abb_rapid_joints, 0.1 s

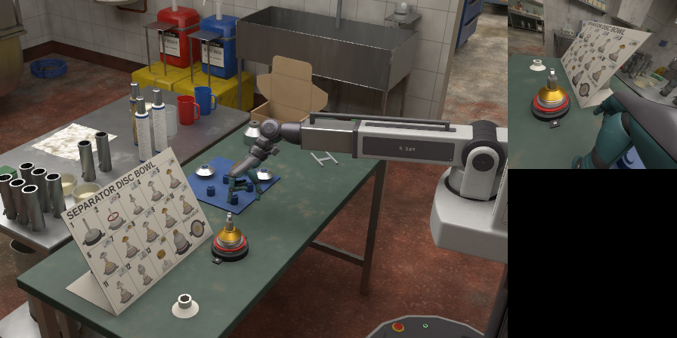R joints -5 85 139 39 -65 -34, 703 196 89, -21 31 -93, 81 59 1, 49, tips 15 1 122, 15 94 121, 6 36 87, -9 31 78, -18 32 70. Torso joints 678. Base. Camera 96 1568 1077, 33 -80 -51, -92 -39 1
MoveAbsJ [-5.2,85.3,139.2,39.4,-64.8,-34.4], vmax, fine, tool0;
g_MoveTo 49.0;
Set_thumb [14.6,0.8,122.2];
Set_index [15.0,93.7,121.3];
Set_middle [6.5,36.1,86.9];
Set_ring [-8.9,31.4,78.0];
Set_little [-18.5,32.3,70.2];
Set_torso [677.8];
Set_base [0.0,0.0,0.0];

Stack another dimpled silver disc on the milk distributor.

MoveAbsJ [0.0,85.0,147.4,40.6,-68.4,-39.2], vmax, fine, tool0;
g_MoveTo 48.6;
Set_thumb [14.6,0.4,122.3];
Set_index [15.0,93.2,121.6];
Set_middle [6.6,36.3,86.2];
Set_ring [-8.9,30.9,76.6];
Set_little [-18.0,32.6,70.3];
